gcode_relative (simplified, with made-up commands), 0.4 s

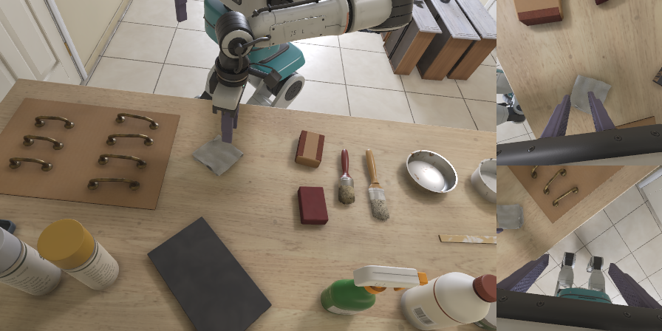R 366 70 250, 0 0 -100, 0 -100 0, 128. L 406 379 85, 0 1 -100, 81 59 1, 38. Camera 728 748 666, -41 -37 -83, -75 65 8

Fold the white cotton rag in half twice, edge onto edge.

T2 G91 G1 X-7.1 Y-3.7 Z-17.8 A-0.3 B0.2 C33.0 S40.9
